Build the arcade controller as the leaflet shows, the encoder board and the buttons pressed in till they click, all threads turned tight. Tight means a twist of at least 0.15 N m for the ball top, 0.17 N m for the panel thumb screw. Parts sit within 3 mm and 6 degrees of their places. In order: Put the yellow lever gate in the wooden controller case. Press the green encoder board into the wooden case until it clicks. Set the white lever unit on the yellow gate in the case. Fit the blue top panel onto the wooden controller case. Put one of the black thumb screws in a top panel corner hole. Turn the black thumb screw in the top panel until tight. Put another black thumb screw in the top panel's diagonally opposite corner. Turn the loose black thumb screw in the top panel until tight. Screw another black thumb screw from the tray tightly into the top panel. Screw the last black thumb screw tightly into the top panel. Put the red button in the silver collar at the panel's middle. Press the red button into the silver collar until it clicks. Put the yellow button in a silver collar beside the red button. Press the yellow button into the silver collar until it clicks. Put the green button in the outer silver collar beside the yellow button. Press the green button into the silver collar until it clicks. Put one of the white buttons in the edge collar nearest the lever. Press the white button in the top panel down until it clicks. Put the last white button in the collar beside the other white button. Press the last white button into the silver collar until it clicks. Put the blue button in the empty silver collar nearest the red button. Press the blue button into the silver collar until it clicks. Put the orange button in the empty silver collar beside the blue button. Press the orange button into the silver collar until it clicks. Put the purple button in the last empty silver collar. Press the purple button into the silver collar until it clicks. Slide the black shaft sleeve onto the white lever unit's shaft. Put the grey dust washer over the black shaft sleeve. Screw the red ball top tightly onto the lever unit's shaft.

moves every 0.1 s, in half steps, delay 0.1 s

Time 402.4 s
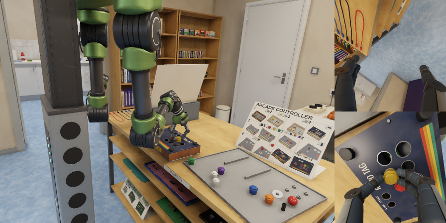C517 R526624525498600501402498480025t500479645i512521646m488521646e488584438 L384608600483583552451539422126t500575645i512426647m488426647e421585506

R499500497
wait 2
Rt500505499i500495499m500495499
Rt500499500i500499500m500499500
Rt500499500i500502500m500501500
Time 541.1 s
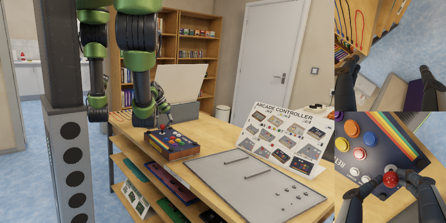C517 R503617548500600500401500517028t500477644i512521646m488523646e484574465 L384608600483583552451539422126t500575645i512426647m488426647e421585506

R499498497500364500500
R499498497501348498500
R501498498501344498500
R500498500503350499500t500497501i500498500m500497500
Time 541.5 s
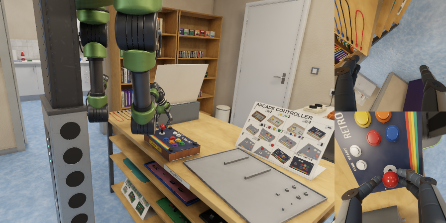C517 R502617548499600499414499449030t500475644i512522646m488524646e485578457 L384608600483583552451539422126t500575645i512426647m488426647e421585506

R502498501503392499500t500505499i500496499m500495499
R500498500504450500500t500514496i500490497m500489497
R499498497503530499500t500521492i500486495m500485495
R500498496502592501500m500485495
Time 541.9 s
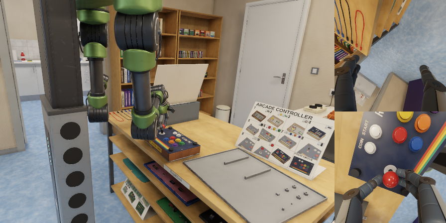C517 R503617549500600499453499412026t500478644i512520645m488522646e486581450 L384608600483583552451539422126t500575645i512426647m488426647e421585506

R499498497500634500500i500486495m500483494
R499498497501652498500t500517494
R501496498501660498500i500486496m500482494
R501496498499652497500t500513496i500489497m500487496
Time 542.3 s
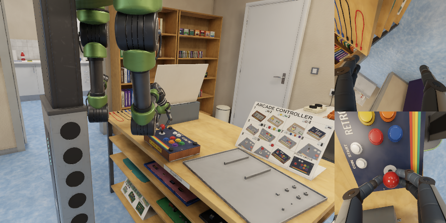C517 R503617548499600500407499462025t500479644i512519645m488522646e485579456 L384608600483583552451539422126t500575645i512426647m488426647e421585506

R501496498499610497500t500505499i500497499m500496499
R501496498499552497500t500499500i500501500m500501500
R501496498499472497500t500498500i500502500m500502500
R501498498498408499500
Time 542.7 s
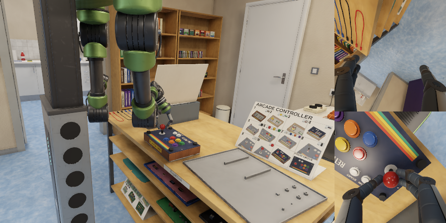C517 R503617548500600500401500517028t500477644i512521646m488523646e484574465 L384608600483583552451539422126t500575645i512426647m488426647e421585506

R499498497500364500500
R499498497500348500500
R499498497503342499500
R500498500503350499500t500497501i500499501m500497500
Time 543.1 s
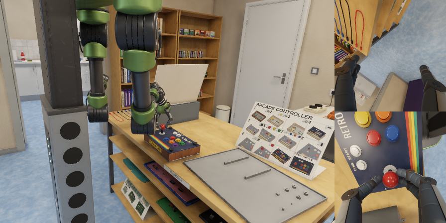C517 R503617548499600499414498449030t500475644i512522646m488524646e485578457 L384608600483583552451539422126t500575645i512426647m488426647e421585506

R500498500504392498500t500505499i500497500m500495499
R500498500503450499500t500513496i500491497m500490497
R499498497503530499500t500521493i500486495m500485495
R500498496502594501500t500518493i500486495m500485495
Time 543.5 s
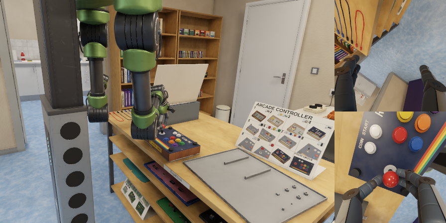C517 R503617549500600499454499411026t500477644i512520645m488522646e486581450 L384608600483583552451539422126t500575645i512426647m488426647e421585506

R500498496502636501500t500518494i500485496m500484495
R499498497500652500500
R501498498501658498500i500486495
R501496498499652497500t500513495i500489496m500488496
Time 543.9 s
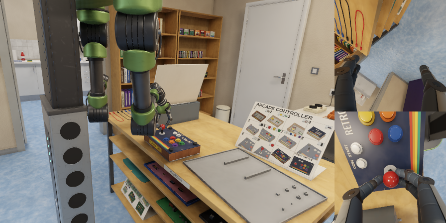C517 R503617548499600500407499462025t500478644i512519646m488521646e485579455 L384608600483583552451539422126t500575645i512426647m488426647e421585506

R501496498499610497500t500505499i500496499m500496499
R501496498499552497500t500499500i500501500m500501500
R499498497498472499500t500498500i500502500m500502500
R499498497498408499500i500502500m500502500
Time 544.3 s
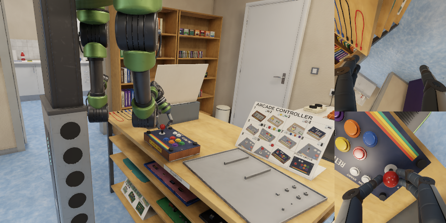C517 R503617548500600500401500517028t500476644i512521646m488523646e484574466 L384608600483583552451539422126t500575645i512426647m488426647e421585506

R499498497500364500500
R499498497500348500500
R501498498503342499500
R500498500503350499500t500497501i500498500m500497500
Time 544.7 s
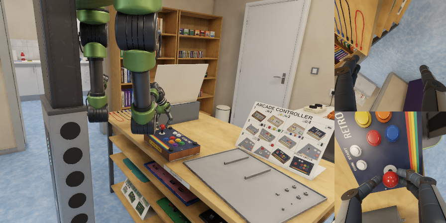C517 R502617548499600499414498449031t500475644i512522646m488524646e485578457 L384608600483583552451539422126t500575645i512426647m488426647e421585506

R502498501504394498500t500500501i500499500m500498500
R500498500503452499500t500508499i500494499m500494499
R499498497503530499500t500517495i500489497m500489497
R500500496502592501500t500519493i500485495m500485495
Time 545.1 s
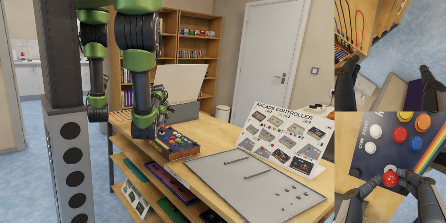C517 R503617549500600499453500412027t500477645i512520646m488522646e486581450 L384608600483583552451539422126t500575645i512426647m488426647e421585506

R500498496500634500500
R502498497500652500500t500517494i500485495m500485495
R501498498501658498500
R502498497499652497500t500516494
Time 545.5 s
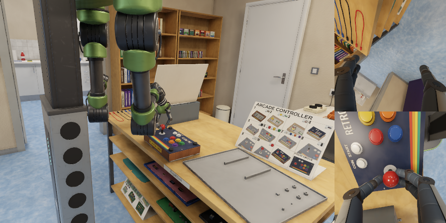C517 R503617548499600499407498462025t500478644i512519646m488521646e485579456 L384608600483583552451539422126t500575645i512426647m488426647e421585506

R502496497500612496500i500486496m500486496
Rt500515495
hold
hold
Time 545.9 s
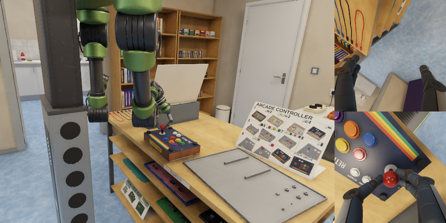C517 R503617548500600500402500520025t500478644i512519646m488521646e484574466 L384608600483583552451539422126t500575645i512426647m488426647e421585506

hold
Rt500514495i500488496m500488496
Rt500510497i500491497m500491497
R501498498500498500500t500503499i500497499m500497499
R499500497500484500500t500499500i500501500m500501500
R498500499500442500500t500498500i500502500m500502500
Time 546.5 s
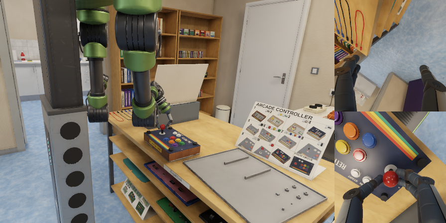C517 R503617548500600500402500521026t500478644i512520646m488521646e484574466 L384608600483583552451539422126t500575645i512426647m488426647e421585506

R498500499500396500500t500498500i500502500m500502500
R498500499500362500500
R501498498500346500500t500499500
R501498498503342499500
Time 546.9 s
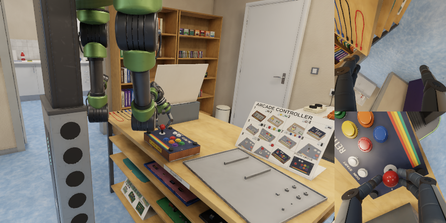C517 R503617548499600499403499477031t500475645i512523646m488524646e484577460 L384608600483583552451539422126t500575645i512426647m488426647e421585506

R501496498503352499500t500503501i500498500m500497500
R500496500504398500500t500501500i500499500m500499500
R500496500504458500500t500508498i500494498m500494498
R499498497503536499500t500515494i500488496m500488496
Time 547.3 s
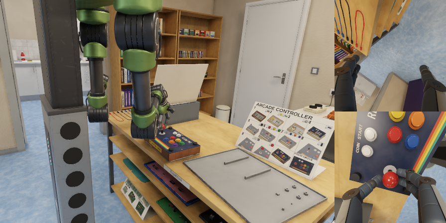C517 R503617548500600498444498417030t500475645i512522646m488523646e486581450 L384608600483583552451539422126t500575645i512426647m488426647e421585506

R499500497502598501500t500519493i500485495m500484495
R499498497500638500500
R501498498501654498500i500486496m500483495
R501496498499660497500
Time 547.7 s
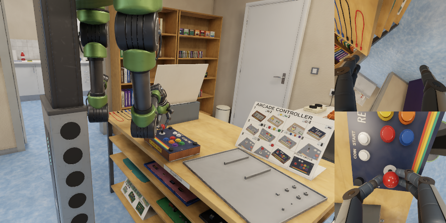C517 R503617548499600499423499436025t500478644i512519645m488522646e485580453 L384608600483583552451539422126t500575645i512426647m488426647e421585506

R501496498499648497500t500513496i500490497m500488497
R501496498499604497500t500504499i500497499m500497499
R501496498499544497500t500499500i500501500m500501500
R501498498499466497500t500498500i500502500m500502500
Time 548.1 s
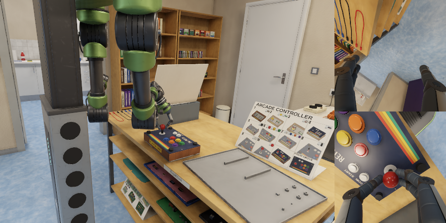C517 R503617548499600500401499511026t500478644i512519646m488522646e484574465 L384608600483583552451539422126t500575645i512426647m488426647e421585506

R501498498500402500500
R499500497500362500500
R499498497500346500500
R499498497501342498500t500501500
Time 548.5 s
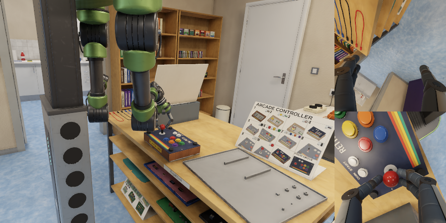C517 R503617548499600499403499477030t500476644i512522646m488524646e484577460 L384608600483583552451539422126t500575645i512426647m488426647e421585506

R500496500503354499500t500498501i500499500m500497500
R502498501504398500500t500506499i500496499m500494499
R502498501504458500500t500514496i500490497m500489497
R499498497503536499500t500520493i500486496m500485495
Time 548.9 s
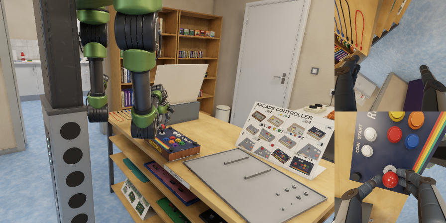C517 R503617548500600499449499414029t500475645i512521646m488522646e486581450 L384608600483583552451539422126t500575645i512426647m488426647e421585506

R500498496500598500500i500487496
R499498497500638500500t500512496i500491497m500487496
R499498497501654498500t500513496i500490497m500486496
R499498497501660498500t500515495i500488496m500485495
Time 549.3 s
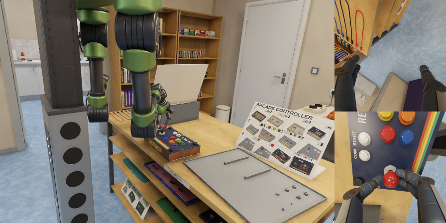C517 R503617548499600499423498436025t500478644i512519645m488522646e485580453 L384608600483583552451539422126t500575645i512426647m488426647e421585506

R501496498500650496500t500511497i500491498m500489497
R501496498499604497500t500503499i500497499m500497499
R501496498499544497500t500499500i500501500m500501500
R501498498500464500500t500498500i500502500m500502500
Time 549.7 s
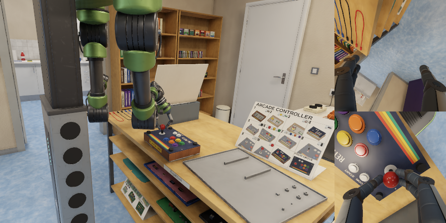C517 R503617548499600500401499512026t500478644i512519646m488522646e484574465 L384608600483583552451539422126t500575645i512426647m488426647e421585506

R500498500500404500500i500502500m500502500
R500500500500364500500
R499500497501348498500
R499498497501342498500
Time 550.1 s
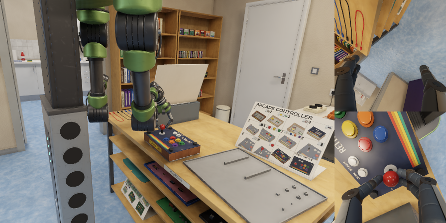C517 R503617549499600499403499477031t500476644i512522646m488525646e484577460 L384608600483583552451539422126t500575645i512426647m488426647e421585506

R501498498503352499500t500498501i500498501m500496500
R502496501503398499500t500503500i500498500m500496499
R502498501504458500500t500512497i500492498m500490498
R499498497503536499500t500520493i500487495m500486495
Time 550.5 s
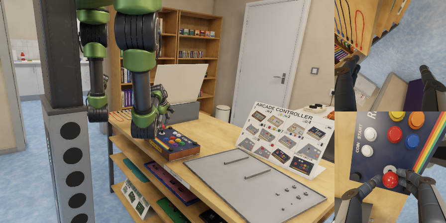C517 R503617548500600498449499414030t500475645i512521646m488523646e486581450 L384608600483583552451539422126t500575645i512426647m488426647e421585506

R500498496502598501500t500515494i500489496m500488496
R500498496500638500500t500515495i500487496m500486496
R499498497501654498500m500485495
R501498498499658497500t500517494i500485496m500483495
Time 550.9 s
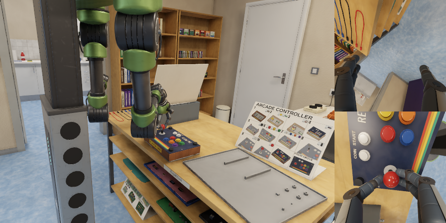C517 R503617548499600499423499436025t500479644i512520645m488522646e485580453 L384608600483583552451539422126t500575645i512426647m488426647e421585506

R501496498499648497500t500512496i500490497m500489497
R501496498499604497500t500504499i500497499m500497499
R501496498499544497500t500499500i500501500m500501500
R501498498498464499500t500498500i500502500m500502500
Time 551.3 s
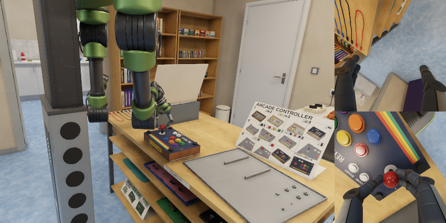C517 R503617548499600500400499505025t500478644i512519646m488522646e484574465 L384608600483583552451539422126t500575645i512426647m488426647e421585506

R501498498500402500500t500498500i500502500m500502500
R499498497500362500500
R499498497501348498500
R499498497501342498500i500499499
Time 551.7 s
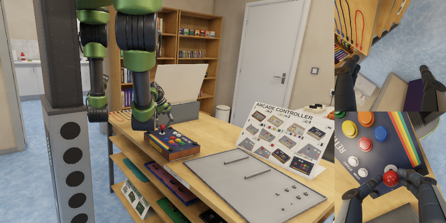C517 R503617548499600499403499477031t500476644i512523646m488525646e484577460 L384608600483583552451539422126t500575645i512426647m488426647e421585506

R500498500503352499500t500503501i500497500m500496500
R500498500504396500500t500499501i500501501m500499500
R500498500504458500500t500504499i500497500m500496499
R499498497503536499500t500512495i500491497m500491497
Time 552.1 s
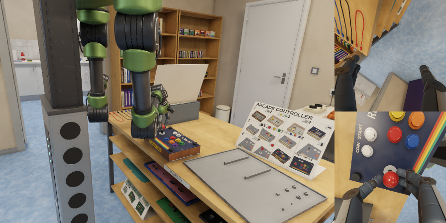C517 R503617548500600498444498417029t500476645i512522646m488523646e486581450 L384608600483583552451539422126t500575645i512426647m488426647e421585506

R500498496500598500500t500513495i500490497m500490497
R500498496500638500500
R501498498501654498500t500513496i500489497m500488497
R501498498501658498500t500515495i500487496m500486496
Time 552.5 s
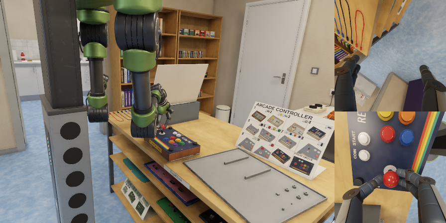C517 R503617548499600499423498436026t500478644i512520646m488522646e485580453 L384608600483583552451539422126t500575645i512426647m488426647e421585506

R501496498500648496500t500511496i500491497m500490497
R501496498499604497500t500503499i500498499m500497499
R501496498499544497500t500499500i500501500m500501500
R501496498498464499500t500498500i500502500m500502500
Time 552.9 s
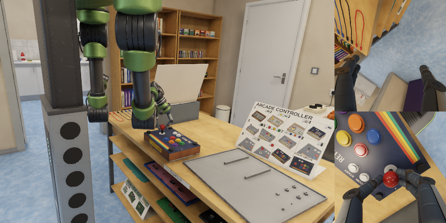C517 R503617548500600500401500512026t500478644i512520646m488522646e484574465 L384608600483583552451539422126t500575645i512426647m488426647e421585506

R501498498500402500500
R499498497500362500500m500501500
R499498497500346500500
R499498497503342499500
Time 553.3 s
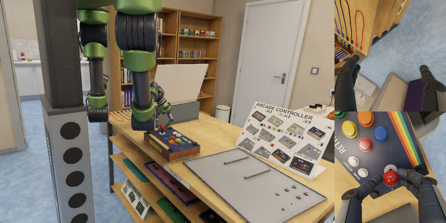C517 R503617548499600499403499477030t500476644i512523646m488524646e484577460 L384608600483583552451539422126t500575645i512426647m488426647e421585506

R500498500503352499500t500497502i500498501m500496501
R502498501506398499500t500502500i500498500m500497500
R502496501506458499500t500512497i500491498m500491498
R501498498503536499500t500520493i500486495m500485495
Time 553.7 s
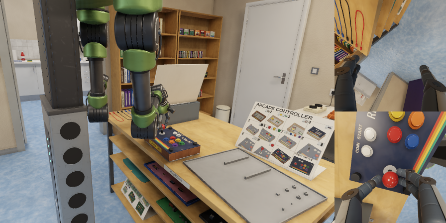C517 R503617548500600498449499414030t500475645i512522646m488523647e486581450 L384608600483583552451539422126t500575645i512426647m488426647e421585506

R500498496500598500500t500519493i500485495m500484494
R499498497500636500500i500485495m500483494
R499498497501654498500t500517494
R501496498501658498500
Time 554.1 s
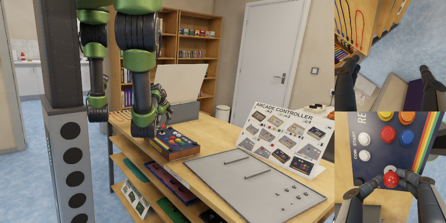C517 R503617548499600499423499437025t500479644i512519646m488522646e485580453 L384608600483583552451539422126t500575645i512426647m488426647e421585506

R501496498501648498500i500487496m500484495
R501496498499606497500
Rt500516495
Rt500515495
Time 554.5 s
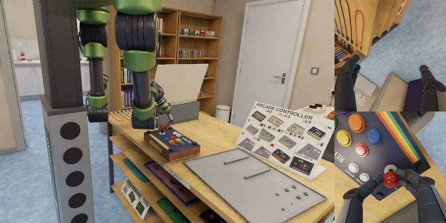C517 R503617548499600500401499512025t500479644i512520646m488522646e484574465 L384608600483583552451539422126t500575645i512426647m488426647e421585506

R501496498500506500500m500484495
Rt500514495i500488496m500485495
hold
Rt500512496i500489497m500486496
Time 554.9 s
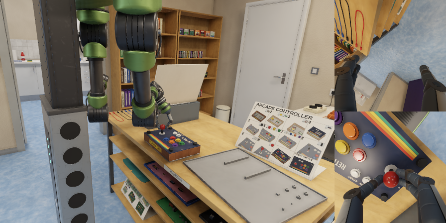C517 R503617548500600500402500522025t500479644i512520646m488522646e484574467 L384608600483583552451539422126t500575645i512426647m488426647e421585506

R503498499500498500500t500506498i500495498m500493498
R502498501500496500500t500499500i500500501m500501500
R502498504500464500500t500498500i500501500m500501500
R501498503500418500500t500497500i500502500m500502500
R501500503499374502500
R500500500500350500500t500499500
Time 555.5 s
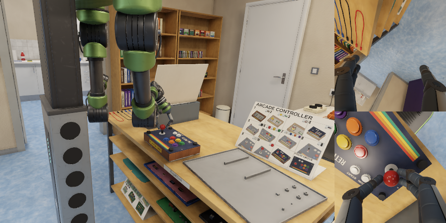C517 R503617549500600500400500507030t500476644i512523647m488524647e484574465 L384608600483583552451539422126t500575645i512426647m488426647e421585506

R501498498502342501500t500501500
R499498497503342499500t500499501i500500499m500499500
R501496498504374500500t500502501i500501500m500495500
R500496500506424499500t500503501i500501500
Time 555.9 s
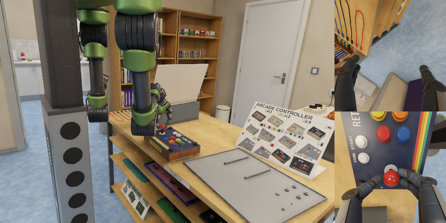C517 R503617549499600498429498430032t500476645i512524646m488525647e486579454 L384608600483583552451539422126t500575645i512426647m488426647e421585506

R500498500504498500500t500504499i500496500m500496499
R499500497502568501500t500511496i500489498m500491497
R500500496500620500500t500512495i500489497m500490496
R502498497501646498500t500510497
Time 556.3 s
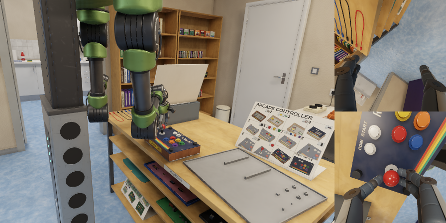C517 R503617549500600499444499417027t500478645i512522646m488522647e486580451 L384608600483583552451539422126t500575645i512426647m488426647e421585506

R501496498501656498500t500511497i500490498m500489497
R501496498501660498500t500512496i500489497m500488497
R501496498499628497500t500506498i500495499m500494499
Rt500500499i500501500m500501500
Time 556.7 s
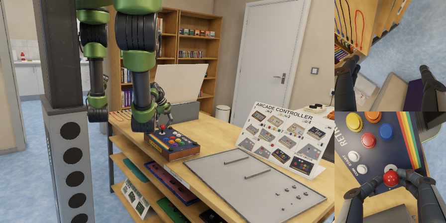C517 R503617549499600500401499486025t500479644i512521646m488521646e484576461 L384608600483583552451539422126t500575645i512426647m488426647e421585506

R501496498498502499500t500498500i500502500m500502500
R500498500500430500500t500498500i500502500m500502500
R498498499500378500500
R499498497500352500500t500499500
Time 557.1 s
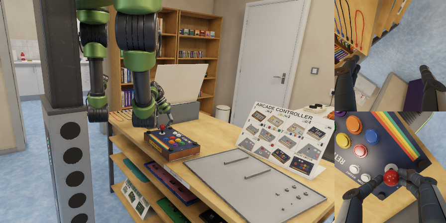C517 R503617549499600500400499506030t500477644i512524646m488524647e484575465 L384608600483583552451539422126t500575645i512426647m488426647e421585506

R499498497501344498500
R501498498503342499500t500498501m500499500
R502498501503372499500
Rt500507498i500493498m500492498
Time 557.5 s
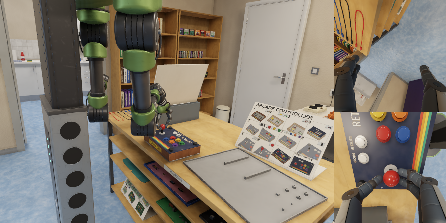C517 R503617549500600498429498430031t500476644i512525646m488524647e485580453 L384608600483583552451539422126t500575645i512426647m488426647e421585506

R500496500504498500500t500516495i500487497m500486496
R500498496502570501500t500519492i500484495m500484494
R500498496502622501500t500516494m500484495
R499498497501648498500t500511496i500490497m500488496
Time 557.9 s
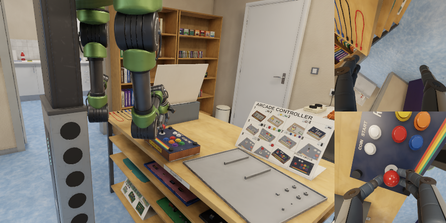C517 R503617549500600499444499417025t500479644i512522646m488522646e486580451 L384608600483583552451539422126t500575645i512426647m488426647e421585506

R501498498501656498500t500512497i500489497m500487496
R501496498499658497500t500513496i500488497m500486496
R502496497499628497500t500507498i500494498m500493498
R501496498t500500499i500501500m500501500
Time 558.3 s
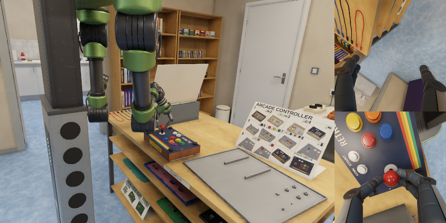C517 R503617549499600500401499486025t500479644i512521646m488521646e484576461 L384608600483583552451539422126t500575645i512426647m488426647e421585506

R501498498499502497500t500499500i500502500m500502500
R500498500500430500500t500498500
R498498499499378502500
R498498499500352500500
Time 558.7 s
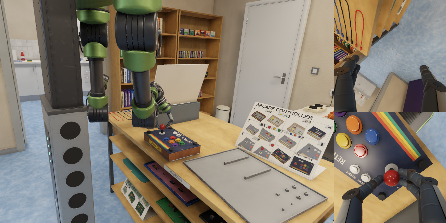C517 R503617549500600500400500506029t500478644i512525646m488524647e484575465 L384608600483583552451539422126t500575645i512426647m488426647e421585506

R499498497500344500500
R501498498503340499500t500499501i500500501
R503498499503372499500t500497501i500496500
Rt500498501i500500501m500499500
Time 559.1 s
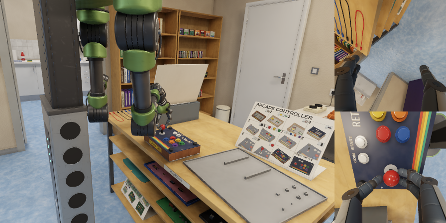C517 R503617549499600498428498430030t500476644i512525646m488524646e485579454 L384608600483583552451539422126t500575645i512426647m488426647e421585506

R500498500504498500500t500507498i500494498m500493498
R499498497502570501500t500516495i500489496m500487496
R499498497502620501500t500519493i500485495m500483495
R501496498501646498500m500484495
